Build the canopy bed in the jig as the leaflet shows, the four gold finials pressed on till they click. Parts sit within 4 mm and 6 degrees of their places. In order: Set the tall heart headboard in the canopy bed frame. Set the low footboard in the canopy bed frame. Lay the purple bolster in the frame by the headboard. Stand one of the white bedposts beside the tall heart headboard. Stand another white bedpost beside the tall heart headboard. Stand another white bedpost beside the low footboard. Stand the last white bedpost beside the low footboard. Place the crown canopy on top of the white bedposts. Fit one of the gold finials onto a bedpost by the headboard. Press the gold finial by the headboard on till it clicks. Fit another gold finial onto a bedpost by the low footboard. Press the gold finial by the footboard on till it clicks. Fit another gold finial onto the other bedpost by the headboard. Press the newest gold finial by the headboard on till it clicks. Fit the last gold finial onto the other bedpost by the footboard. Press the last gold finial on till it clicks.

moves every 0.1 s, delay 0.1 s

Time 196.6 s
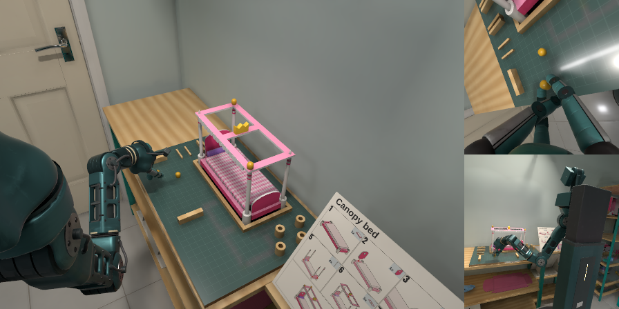C538 R438676458524582553465558426031t500535635i516509662m485509661e428670357

R473502529507489497500
R478503523506491498500
R483504518505492498500
R488506513504494499500
R493509507503497500500
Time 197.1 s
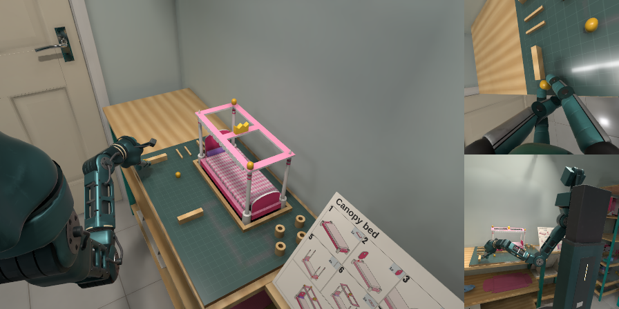C538 R426678470518575564480566428031t500535635i516509662m485509661e425668360

R498511503
R500508500
hold
Ri498499499m501499500
R500500500
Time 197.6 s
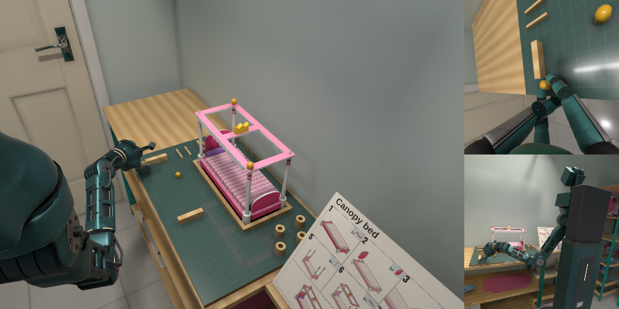C538 R425681471517574565480567429031t500535635i516509662m485509661e426669359

Ri498499500
Ri497498499
Ri497498500m501499499
hold
hold
